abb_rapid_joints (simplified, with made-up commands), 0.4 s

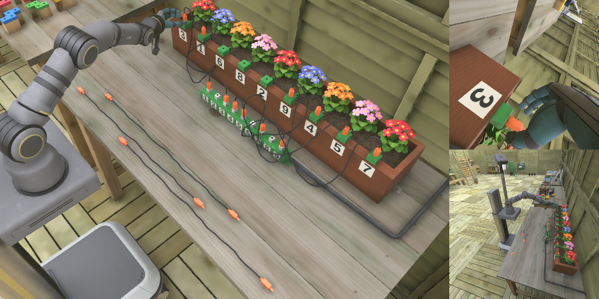R joints -12 57 13 68 -5 -22 -87, 735 240 169, 93 -23 -28, 24 97 0, 39, tips 12 13 104, 18 65 106, 3 65 105. Torso joints 566. Base. Camera 22 -801 1035, 40 45 -79, 75 -66 0
MoveAbsJ [-12.4,57.2,13.3,68.4,-5.2,-21.6,-86.9], v10, fine, tool0;
g_MoveTo 39.1;
Set_thumb [12.5,13.4,104.1];
Set_index [17.9,65.4,105.7];
Set_middle [3.3,64.8,105.1];
Set_torso [566.4];
Set_base [0.0,0.0,0.0];

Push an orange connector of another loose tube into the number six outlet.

MoveAbsJ [-23.2,36.2,5.1,95.9,17.7,-25.4,-94.0], v300, fine, tool0;
g_MoveTo 39.0;
Set_thumb [12.7,13.2,104.2];
Set_index [18.0,65.6,105.4];
Set_middle [2.9,64.4,105.1];
Set_base [0.1,-0.1,0.0];
